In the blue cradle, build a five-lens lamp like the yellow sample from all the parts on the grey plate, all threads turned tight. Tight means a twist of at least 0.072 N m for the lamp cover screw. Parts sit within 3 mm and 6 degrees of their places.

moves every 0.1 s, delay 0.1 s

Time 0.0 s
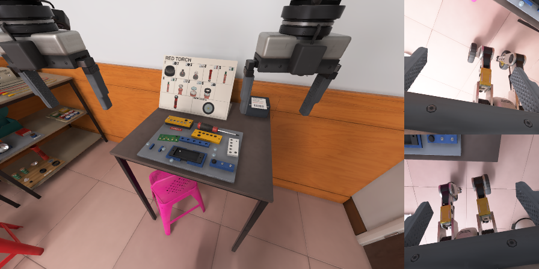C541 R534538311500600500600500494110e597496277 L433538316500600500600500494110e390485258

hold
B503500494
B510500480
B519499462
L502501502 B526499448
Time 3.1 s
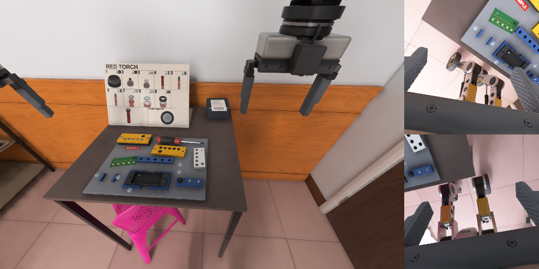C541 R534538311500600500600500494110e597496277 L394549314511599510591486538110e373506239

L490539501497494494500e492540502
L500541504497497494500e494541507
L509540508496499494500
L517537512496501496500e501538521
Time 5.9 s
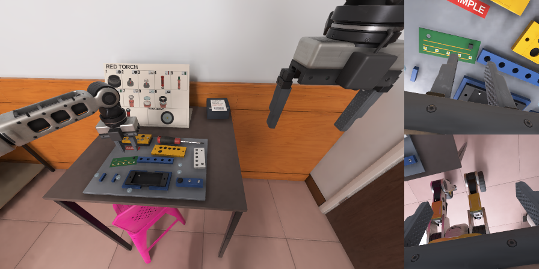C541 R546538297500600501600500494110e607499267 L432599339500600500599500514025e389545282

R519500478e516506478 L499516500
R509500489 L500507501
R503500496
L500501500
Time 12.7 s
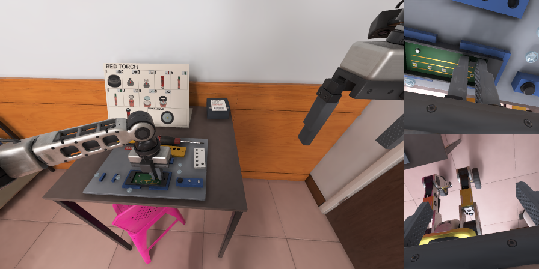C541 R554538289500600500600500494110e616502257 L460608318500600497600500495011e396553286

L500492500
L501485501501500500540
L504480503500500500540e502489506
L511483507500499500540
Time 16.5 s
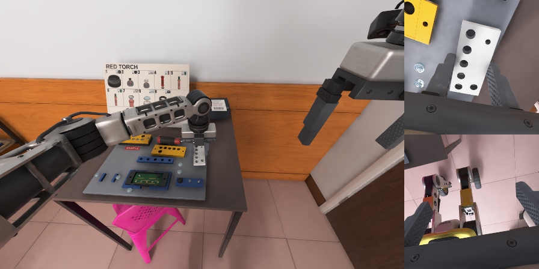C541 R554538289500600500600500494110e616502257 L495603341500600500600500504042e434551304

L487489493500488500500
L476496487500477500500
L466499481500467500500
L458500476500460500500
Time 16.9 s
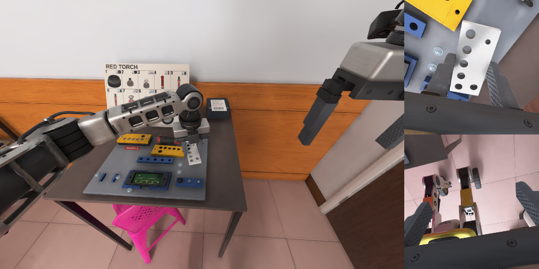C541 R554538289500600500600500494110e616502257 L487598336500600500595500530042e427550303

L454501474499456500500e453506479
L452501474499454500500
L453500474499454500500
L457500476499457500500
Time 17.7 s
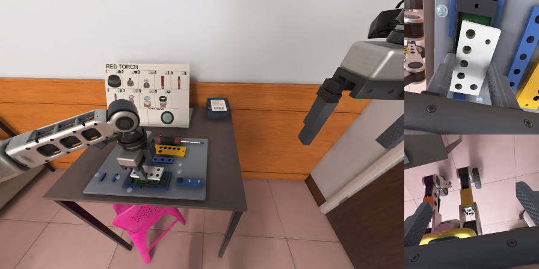C541 R554538289500600500600500494110e616502257 L453600317500600500510500600042e392554282

L497512499
L500507500
hold
hold
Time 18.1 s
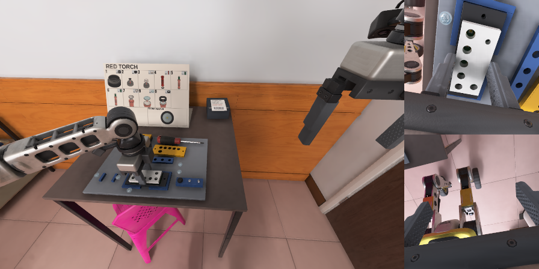C541 R554538289500600500600500494110e616502257 L451604316500600499505501600042e390555279

L501501500
L502503500
L501505500
L500505500501500500500
L500505500
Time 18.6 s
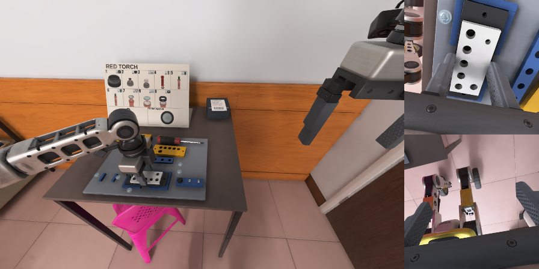C541 R554538289500600500600500494110e616502257 L452605316500600499506501600042e390556279

L500504500
hold
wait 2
L500500500500500500510
L500500500500500500507
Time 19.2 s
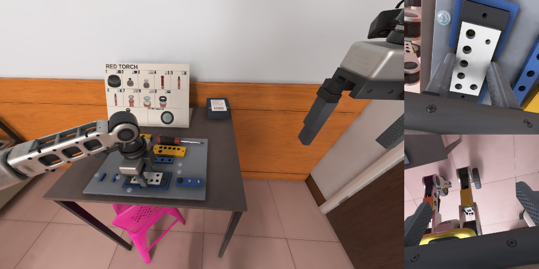C541 R554538289500600500600500494110e616502257 L452607316500600500506500600042e390556279

hold
hold
L500497500
L500492500
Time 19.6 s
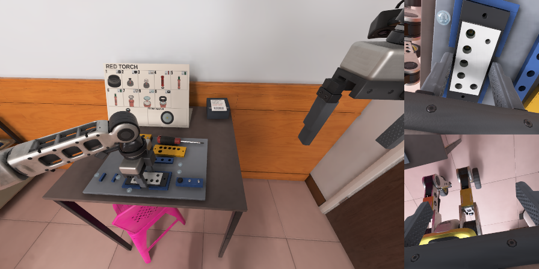C541 R554538289500600500600500494110e616502257 L452606316500600500506500600049e390556279

L503487501500500500473e502493505
L509484503
L520487506
L533494509
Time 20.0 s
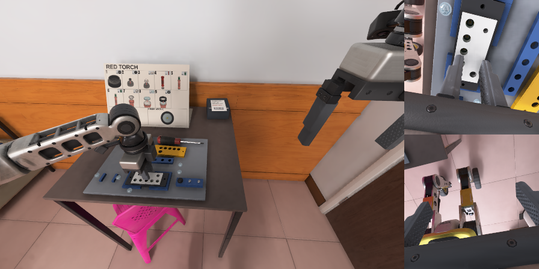C541 R554538289500600500600500494110e616502257 L455601317500600500506500600022e392554281

L541499512
L544500513
L538504511
L526509507
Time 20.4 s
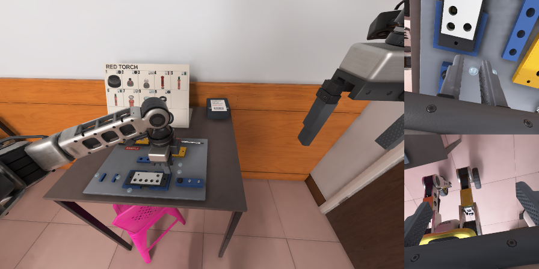C541 R554538289500600500600500494110e616502257 L473600322500600500506500600022e406557292

L514512504
L505512502
L501509500
hold
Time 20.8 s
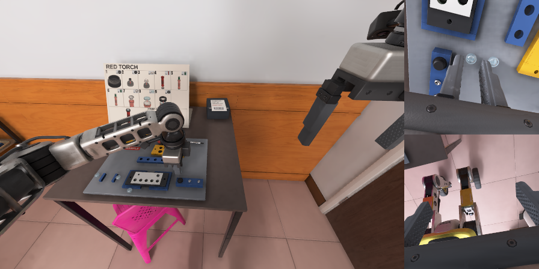C541 R554538289500600500600500494110e616502257 L478605324500600500506500600022e413560294

hold
L500500500
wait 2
L500503500
L500506500
L500507500e499499500
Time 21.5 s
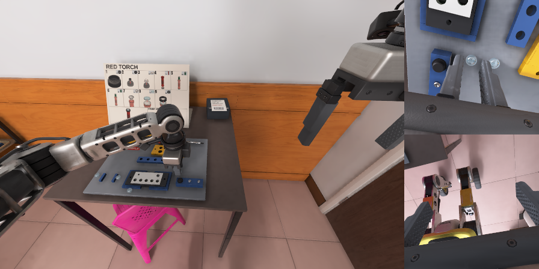C541 R554538289500600500600500494110e616502257 L478606324500600500506500600022e413561294

L500506500
L500504500
hold
hold
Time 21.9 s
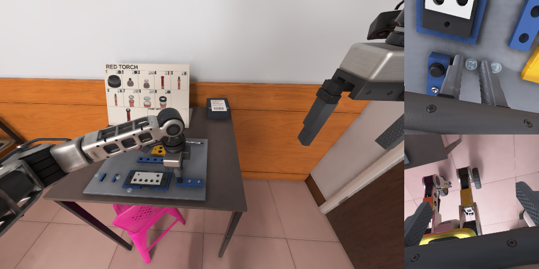C541 R554538289500600500600500494110e616502257 L478609324500600500506500600022e413561294

L500500500500501500486
hold
L500500500500500500500
hold
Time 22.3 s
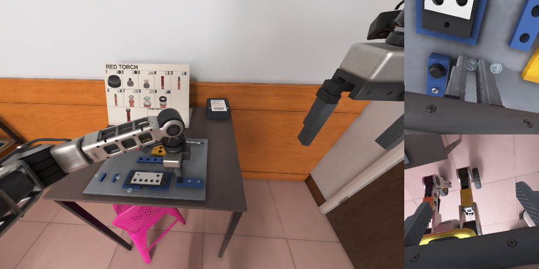C541 R554538289500600500600500494110e616502257 L478609324500600500506500600014e413561294

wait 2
L500494500
L500488500
L500481500
L498477500
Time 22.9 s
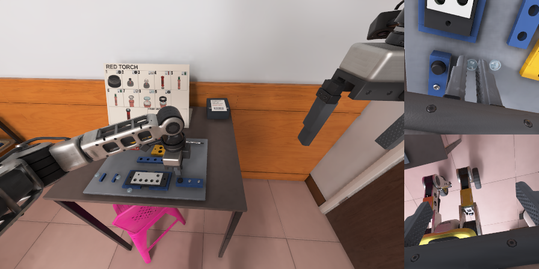C541 R554538289500600500600500494110e616502257 L478607324500600500506500600013e413560294

L493481499
L486490496
L474496493
L462499490
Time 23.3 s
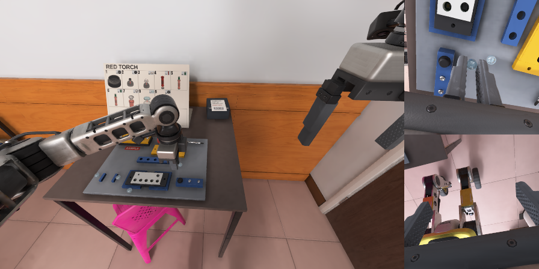C541 R554538289500600500600500494110e616502257 L476599323500600500506500600013e410557294

L453500488
L450500487
L453501487
L460502489e470487472
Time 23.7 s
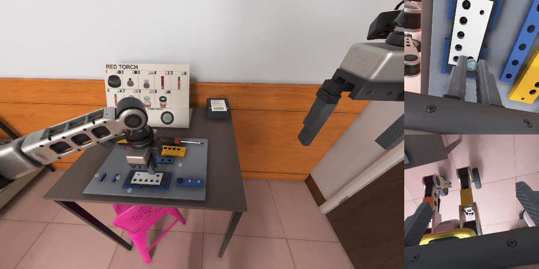C541 R554538289500600500600500494110e616502257 L456599318500600500506500600013e393555283

L473507493e480490480
L484511497500499500500
L493511498
L498509499
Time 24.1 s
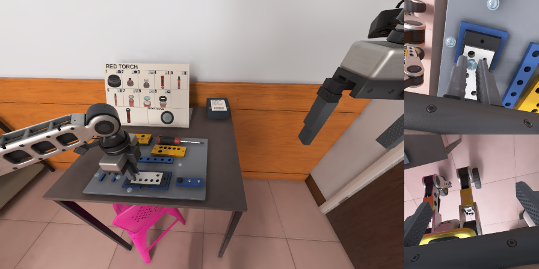C541 R554538289500600500600500494110e616502257 L443601315500600500506500600013e383550273

hold
hold
hold
L501501501
L501503501
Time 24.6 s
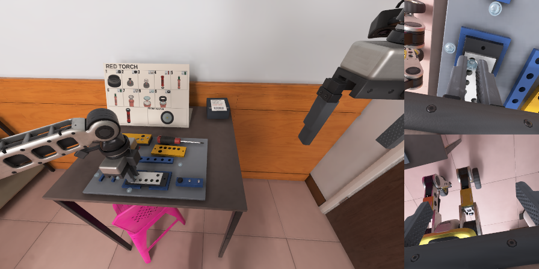C541 R554538289500600500600500494110e616502257 L442603314500600500505500600013e383551272

L500504500
L500505500
L500505500
L500503500500500500510
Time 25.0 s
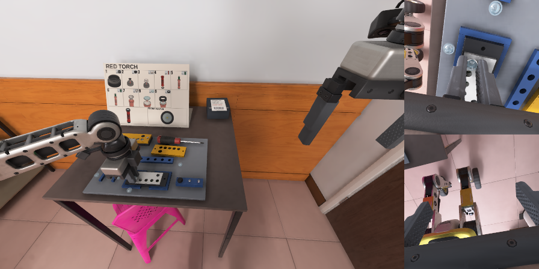C541 R554538289500600500600500494110e616502257 L442605314500600500505500600013e384552272

L500501500500500500508
hold
hold
hold
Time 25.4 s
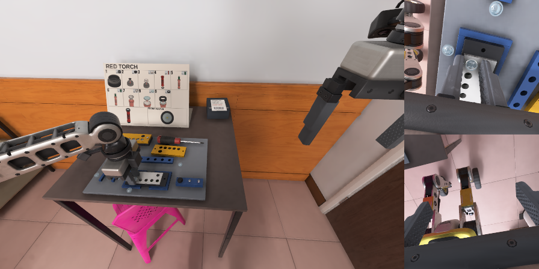C541 R554538289500600500600500494110e616502257 L442606314500600500505500600021e384552272

hold
L500495500
L501489500500500500503
L506486503
L513487506
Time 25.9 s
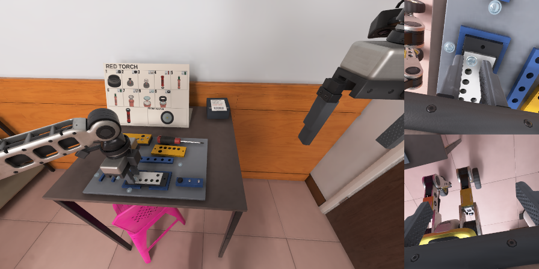C541 R554538289500600500600500494110e616502257 L443603315500600500505500600025e384551273

L525492512
L536497518
L543500522
L546501523
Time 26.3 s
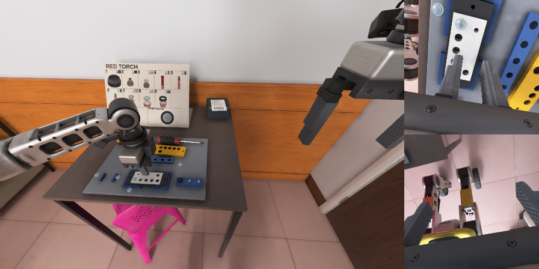C541 R554538289500600500600500494110e616502257 L455600321500600500505500600024e392554282

L545500522
L541501520
L531506515
L520511510e519501508
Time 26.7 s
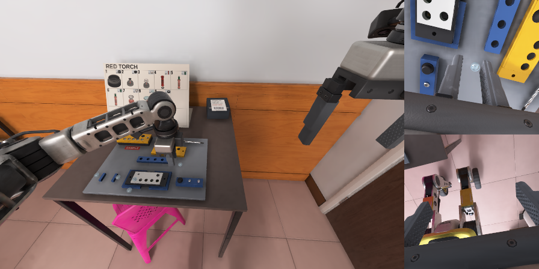C541 R554538289500600500600500494110e616502257 L474600330500600500505500600024e410557294

L509512505
L503511501500501500500
L500508500
hold
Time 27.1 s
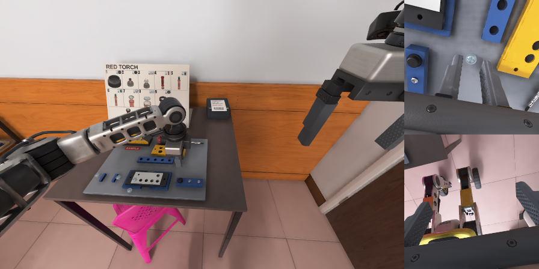C541 R554538289500600500600500494110e616502257 L478606332500600500506501600024e416558296

hold
hold
L500502499
L500505499
L500507499
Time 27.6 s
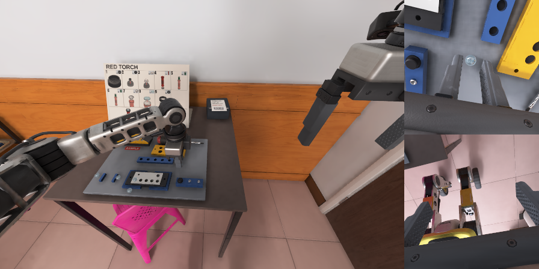C541 R554538289500600500600500494110e616502257 L478606332500600500506500600024e416559296

L500507499
L500505500
hold
hold
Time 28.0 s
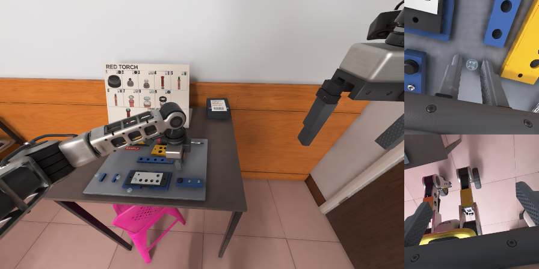C541 R554538289500600500600500494110e616502257 L478609332500600500506500600024e416560296

L500499500500500500484
hold
L500500500
hold
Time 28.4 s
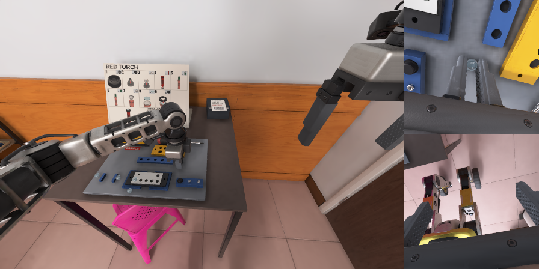C541 R554538289500600500600500494110e616502257 L478609332500600500506500600014e416560296

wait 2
L500494500
L500488500
L500481500
L499477499
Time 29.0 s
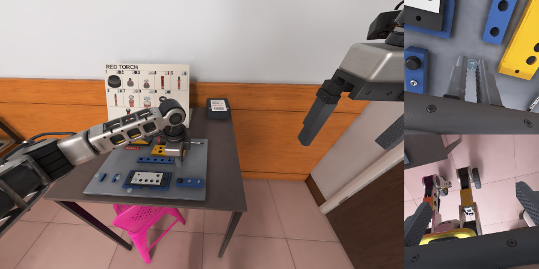C541 R554538289500600500600500494110e616502257 L478606332500600500506500600014e416559296

L494481497
L488489493
L476496486
L465499480
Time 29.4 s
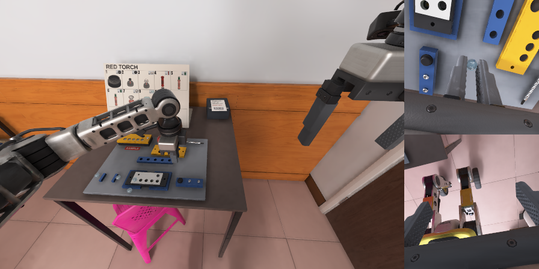C541 R554538289500600500600500494110e616502257 L474598329500600500506500600014e413556296

L458500476e458495475
L456501475500499500500e457492470
L460502477
L466503481
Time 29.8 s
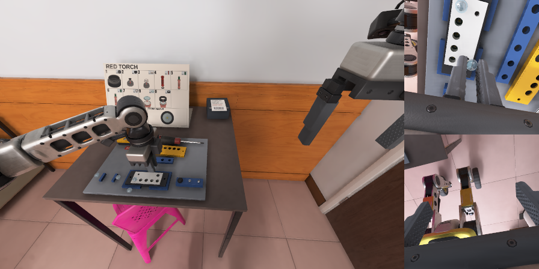C541 R554538289500600500600500494110e616503257 L455598319500600501505499600014e395554285

L478508487
L488512493
L495511498
L499507500
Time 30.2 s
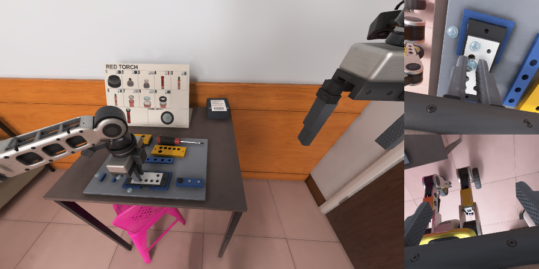C541 R554538289500600500600500494110e616502257 L447602314500600500505500600014e386553276

L500503500
hold
hold
L501501500
L501503500
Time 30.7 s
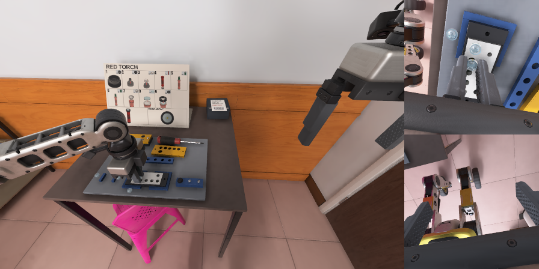C541 R554538289500600500600500494110e616502257 L447604314500600500505500600014e386553275

L501505500
L500505500
L500504500
L500503500500500500510
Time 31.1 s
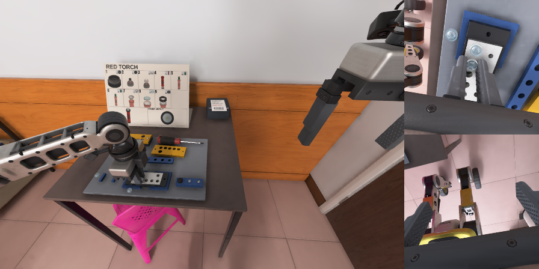C541 R554538289500600500600500494110e616502257 L447606314500600500505500600014e386554275

L500501501500500500508
L500500501
hold
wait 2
L500495500
